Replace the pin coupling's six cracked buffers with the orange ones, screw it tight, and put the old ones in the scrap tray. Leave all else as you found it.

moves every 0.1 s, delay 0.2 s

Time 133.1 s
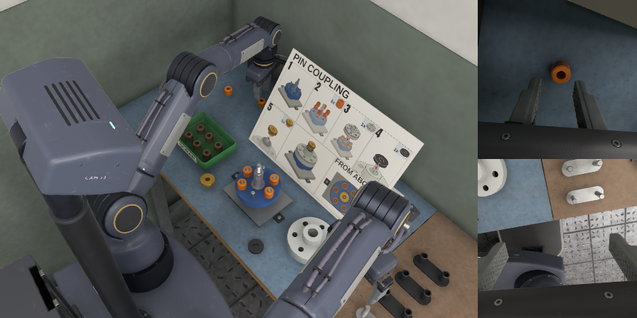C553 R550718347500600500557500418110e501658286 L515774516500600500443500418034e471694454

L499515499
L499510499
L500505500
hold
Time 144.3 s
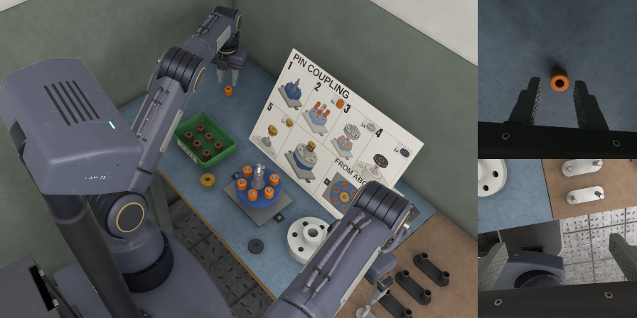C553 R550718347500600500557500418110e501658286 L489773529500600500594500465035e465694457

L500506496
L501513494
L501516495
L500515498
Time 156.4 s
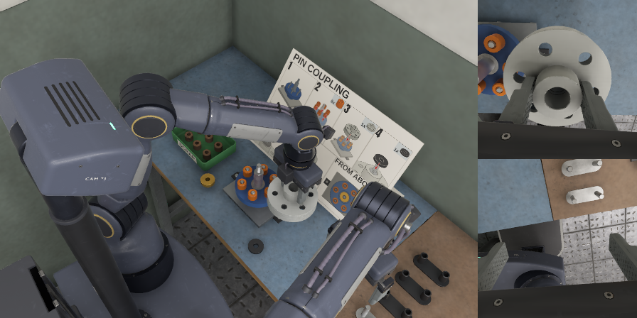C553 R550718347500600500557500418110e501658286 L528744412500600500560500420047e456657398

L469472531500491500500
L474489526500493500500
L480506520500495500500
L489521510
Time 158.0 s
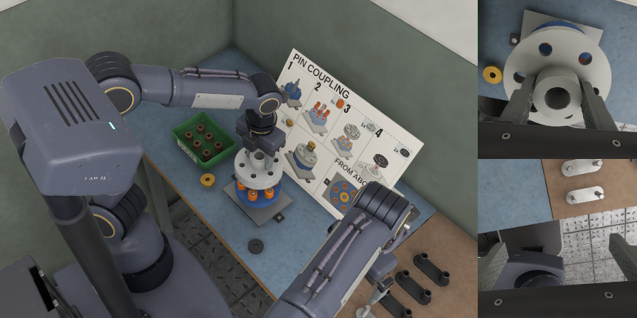C553 R550718347500600500557500418110e501658286 L510743431500600500574500433047e442654407

L499503499
L499503499
L499503500
L499503500
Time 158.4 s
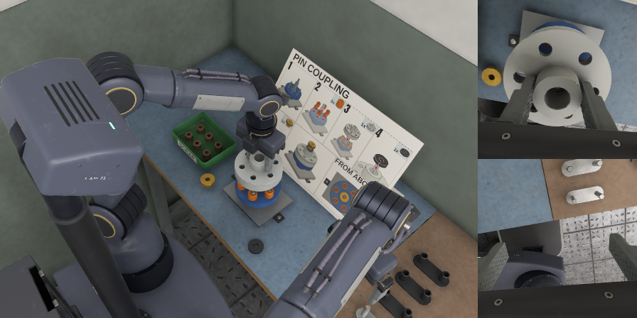C553 R550718347500600500557500418110e501658286 L510745431500600499574500433047e442654407

L499503500
L499503500501500500500
L499502500
L499502500
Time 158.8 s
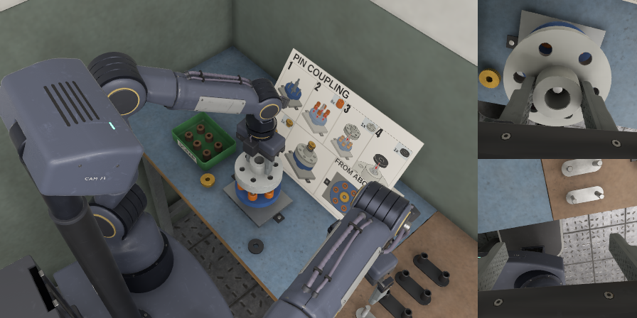C553 R550718347500600500557500418110e501658286 L510748431500600500574500433047e444655407

L499503500
L499503500
L499503500e505500496
L499503500e505500496
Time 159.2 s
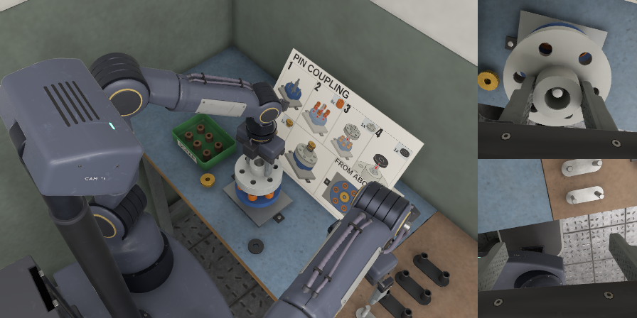C553 R550718347500600500557500418110e501658286 L510750431500600500574500433047e445655407

L499503500
L499503500
L499502500
L499502500
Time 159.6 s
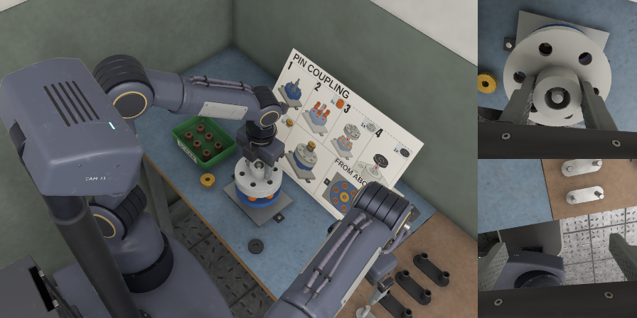C553 R550718347500600500557500418110e501657286 L510753431500600500574500433047e447655406

L499502500
L499503500
L499503500
L499503500
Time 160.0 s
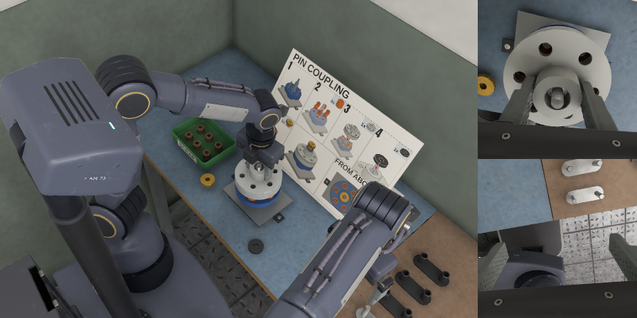C553 R550718347500600500557500418110e501657286 L510755431500600500574500433047e448655406

L498503500
L498503500
L499502500
L499502500
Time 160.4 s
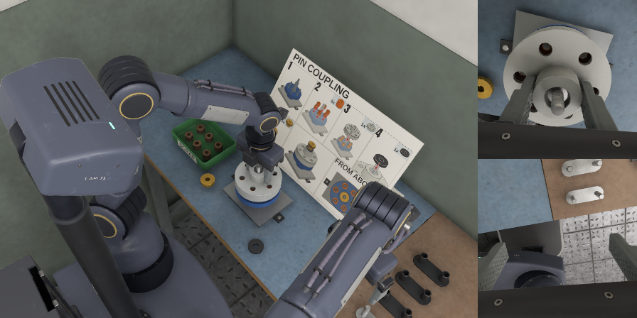C553 R550718347500600500557500418110e501657286 L510758431500600500574500433047e449656406

L499501500
hold
hold
L499497500
hold
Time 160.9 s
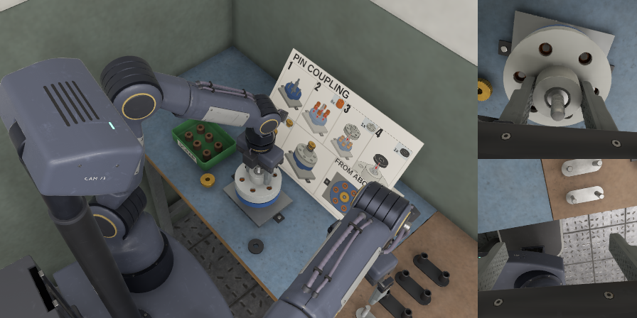C553 R550718347500600500557500418110e501657286 L510759431500600500574500433047e450656406

hold
hold
L499499500500500500519
hold
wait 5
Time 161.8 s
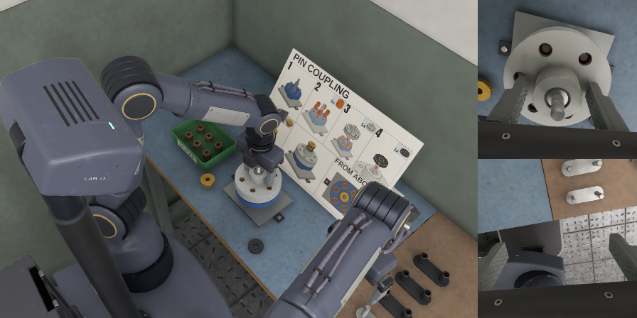C553 R550718347500600500557500418110e501657286 L510759431500600500574500433066e450656406

hold
L499488499
L499474499
L499461499500501500500
L498454497500502500488
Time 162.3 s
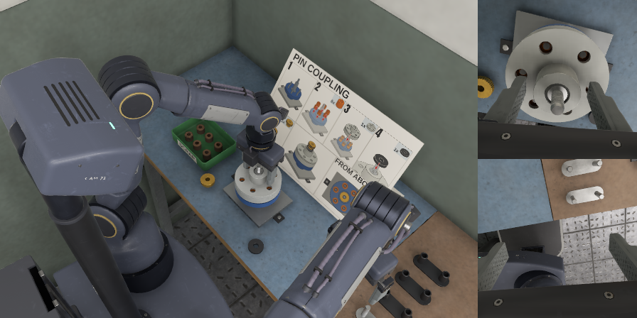C553 R550718347500600500557500418110e501657286 L510755431500600500574500433066e449656406

L498461488500506500500
L498476478500511500500
L499497467500515500500
L498513461500518500500
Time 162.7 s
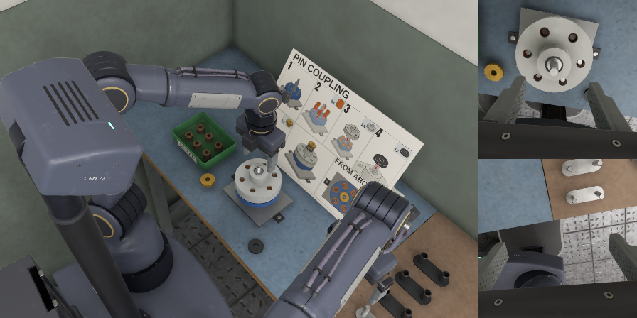C553 R550718347500600500557500418110e501657286 L510739428500600500570500429066e440654407

L497523460500519501500
L497526463500519500500
L498529465500519500500
L498531467500519500500
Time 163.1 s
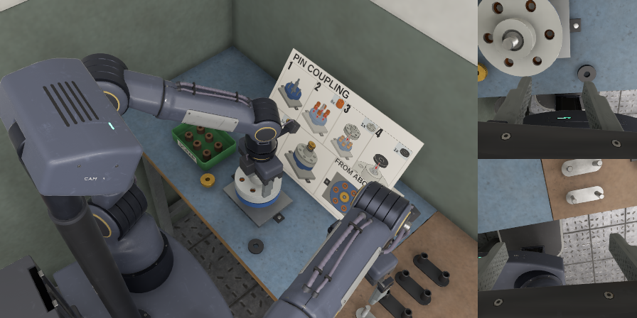C553 R550718347500600500557500418110e501657286 L509745412500600500549500413054e438653405

L498534471499519500500
L498536475499518500500e522503487
L498536481499516499500
L498534487500514499500
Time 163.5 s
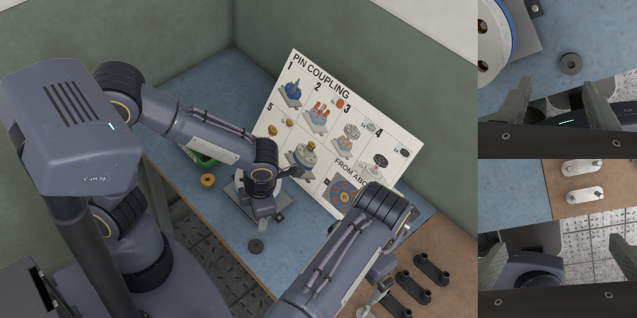C553 R550718347500600500557500418110e501657286 L509759398499600500522500402054e445654401

L498527493500509500500
L499518497
L499508499
hold
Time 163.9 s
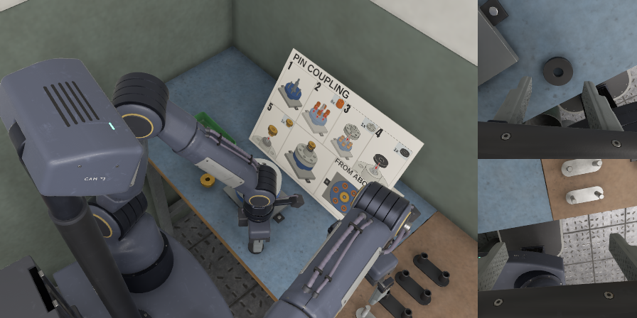C553 R550718347500600500557500418110e501657286 L508773394499600500505500400054e455656397

hold
hold
hold
L499510500
L499520500500501499500
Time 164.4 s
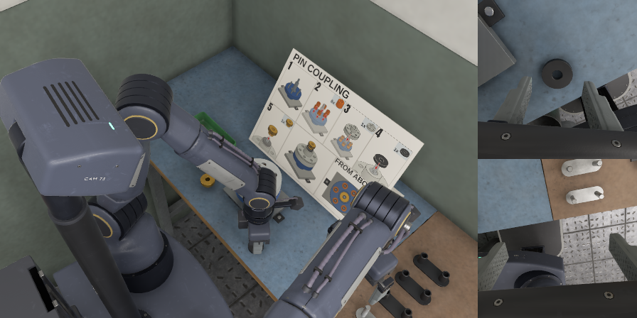C553 R550718347500600500557500418110e501657286 L508774393500600500506500400054e457657396

L499522500
L500516500
L499509500
hold
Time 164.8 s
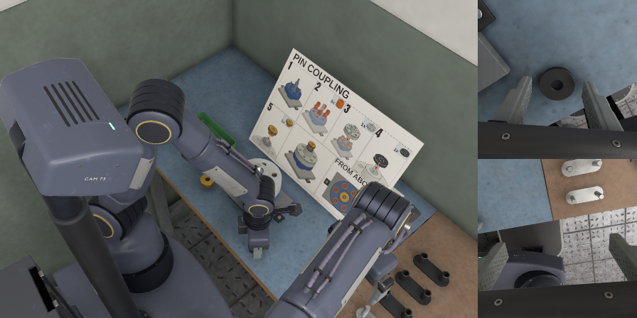C553 R550718347500600500557500418110e501657286 L508782394500600500505500400054e462659395

hold
L499499500500500500472
hold
hold
hold
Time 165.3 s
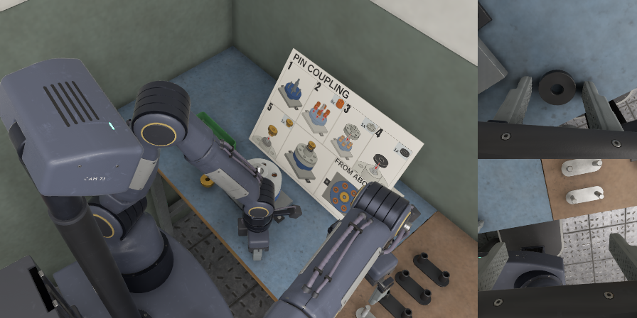C553 R550718347500600500557500418110e501657286 L508783393500600500505500400054e464660395

hold
hold
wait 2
L498487500
L499474502
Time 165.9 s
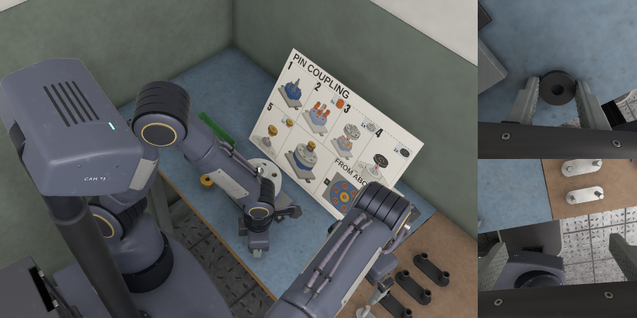C553 R550718347500600500557500418110e501657286 L508783393500600500505500400039e464660395

L499461506
L500452511
L500450519
L500452528
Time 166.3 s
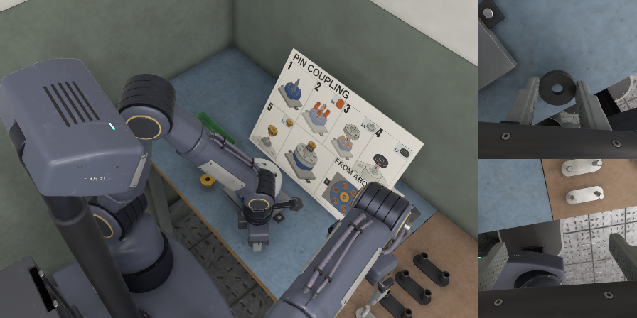C553 R550718347500600500557500418110e501657286 L508773395500600500505500400039e456657397

L500459535
L501466540
L501470545
L501473547
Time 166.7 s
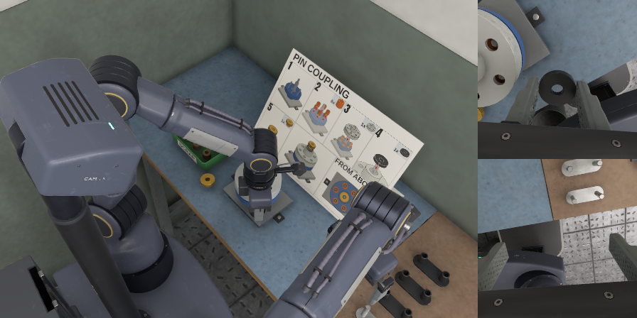C553 R550718347500600500557500418110e501657286 L509753406500600500505500400039e442654405

L500481543
L500491535
L500501522e507501501
L499508510
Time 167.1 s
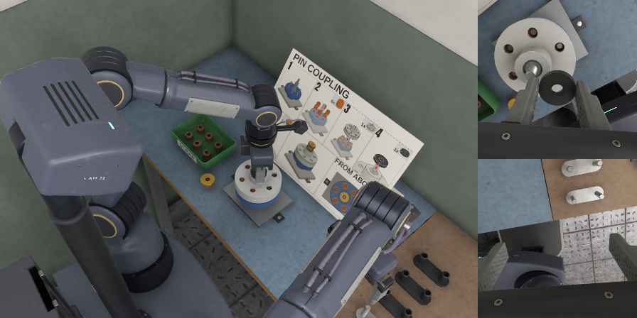C553 R550718347500600500557500418110e501657286 L510742425500600500505500400039e438654411

L499507502
hold
hold
hold
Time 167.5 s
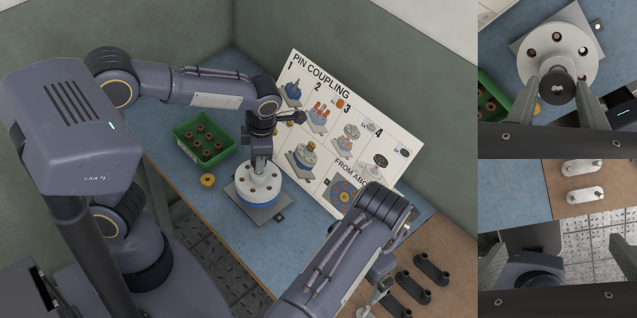C553 R550718347500600500557500418110e501657286 L510744431500600500505500400039e441655411

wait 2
L500500499
L500502499
L500504499
L499505499
L499505500
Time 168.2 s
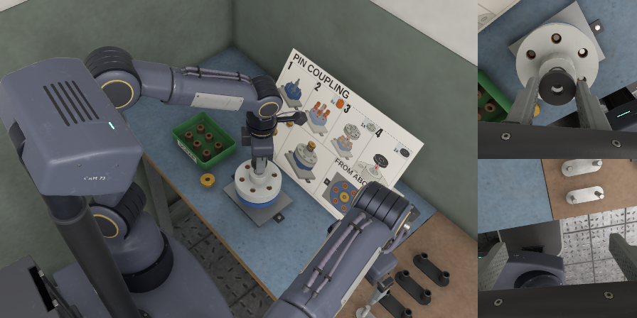C553 R550718347500600500557500418110e501657286 L510745431500600500505500400039e441655411

L499505500
L498505500
L498505500
L499505500
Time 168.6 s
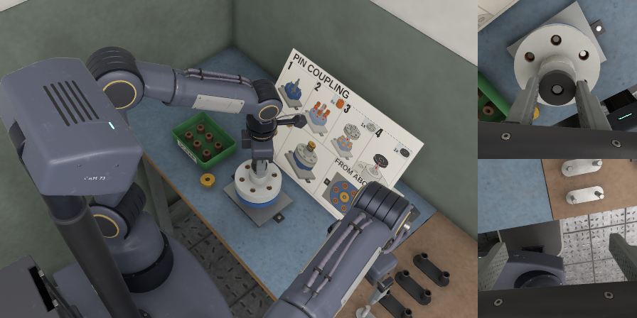C553 R550718347500600500557500418110e501657286 L510748431500600500505500400039e442655411

L500505499
L499505499
L499504500
L499504500
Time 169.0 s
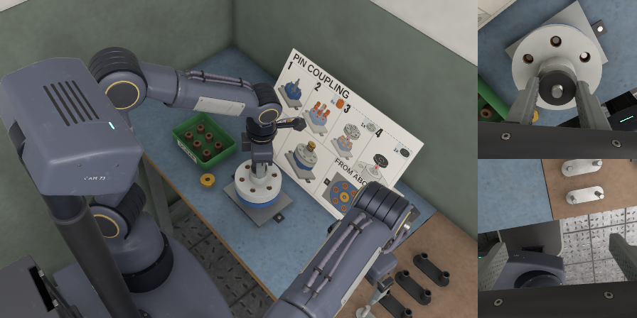C553 R550718347500600500557500418110e501657286 L510750431500600500505500400039e443655411

L499504500
L499503499
hold
hold
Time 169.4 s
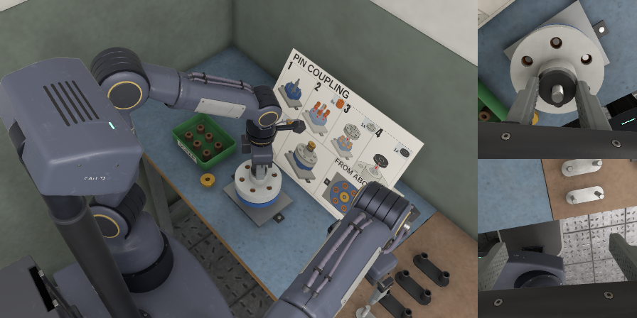C553 R550718347500600500557500418110e501657286 L510752431500600500505500400039e445655411

hold
L499500500500500500517
hold
hold
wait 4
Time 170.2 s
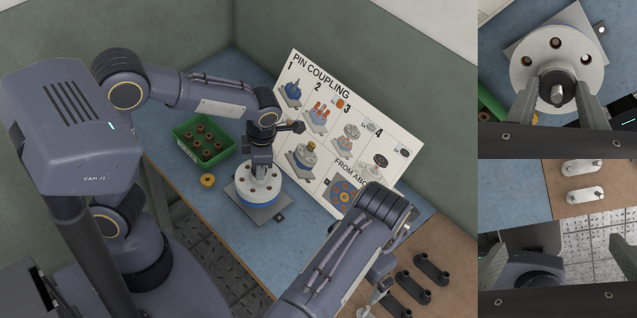C553 R550718347500600500557500418110e501657286 L510752431500600500505500400041e445655411

hold
hold
L499499500
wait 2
L499488500
L498476500
L496469500499497500500
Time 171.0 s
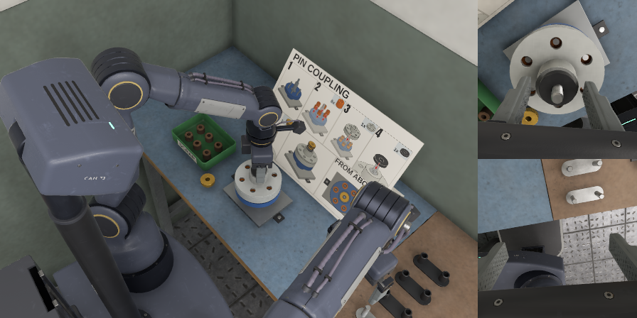C553 R550718347500600500557500418110e501657286 L510753431500600500505500400056e445655411

L493470501499493500500
L483483505500484500500
L473499508500474500500
L464515510500462500500
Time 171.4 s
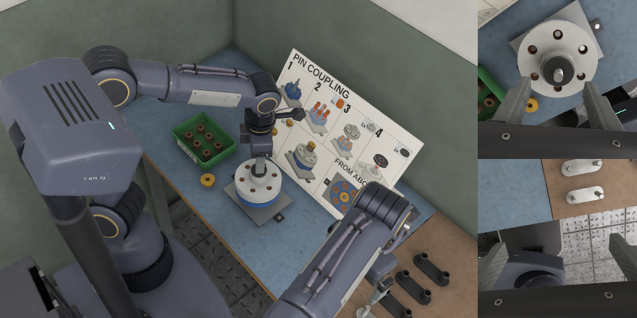C553 R550718347500600500557500418110e501657286 L508740431500600499512499401056e436654412

L461525511500455500500
L461531511500452501500
L462533511500451501500
L464536509500452500500
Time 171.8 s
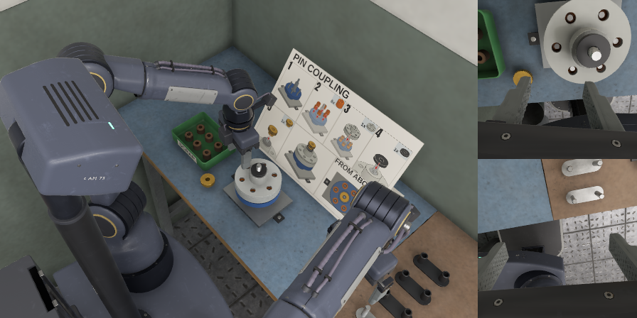C553 R550718347500600500557500418110e501657286 L493748436501600500565499424056e426655414

L467537508500453500500e501500499
L477533506500462500500
L485529504501471500500
L492522502501483500500
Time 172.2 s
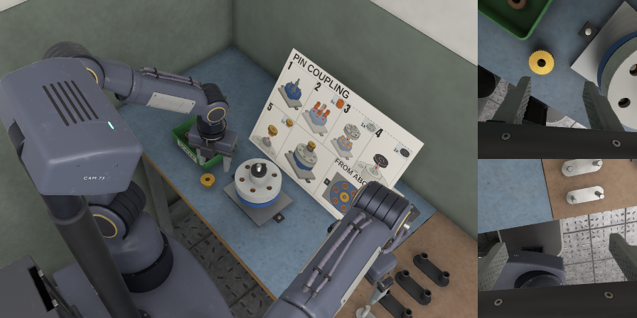C553 R550718347500600500557500418110e501657286 L480761440500600499597499475056e424655415

L496515500500493500500
L498507500500498500500
hold
L500499499500500500500
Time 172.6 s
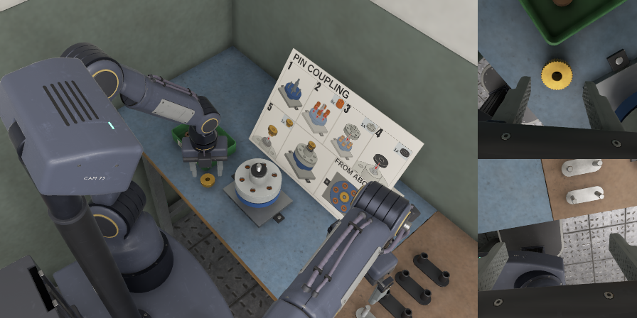C553 R550718347500600500557500418110e501657286 L476772441500600500600500505056e432654414

hold
L499501499
L499506500
L499512500
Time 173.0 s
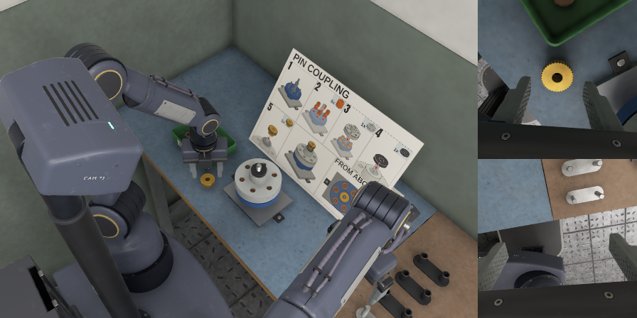C553 R550718347500600500557500418110e501657286 L476772441500600500600500505056e433654414

L500517500
L500518499
L499514499
L499510499
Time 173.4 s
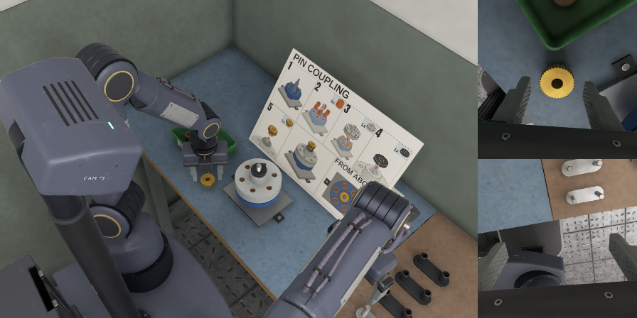C553 R550718347500600500557500418110e501657286 L476777441500600500600500505056e439655414

L499505500
hold
hold
L499499499500500500469
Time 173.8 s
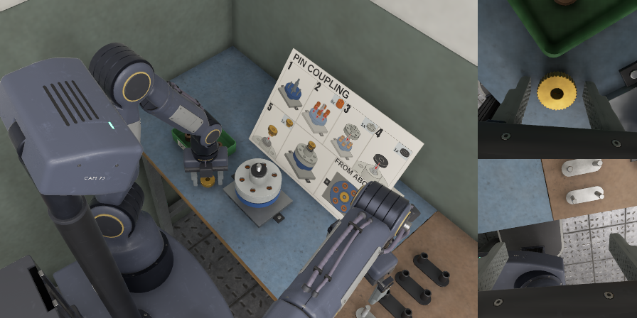C553 R550718347500600500557500418110e501657286 L476782441500600500600500505056e445656416

hold
hold
hold
hold
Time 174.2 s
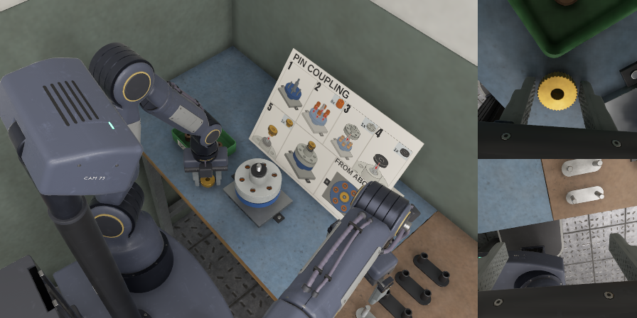C553 R550718347500600500557500418110e501657286 L476782441500600500600500505040e445656416

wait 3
L500489500500498500500
L501477500500494500500
L503466499500480500500
L505460497500465500500
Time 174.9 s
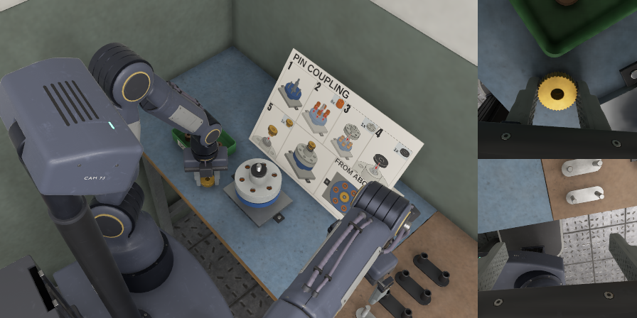C553 R550718347500600500557500418110e501657286 L477779441500600500600500507038e440655414

L511458496500457500500
L516459495500454500500
L521462493500453500500e497498484
L526465492500452500500e512497476
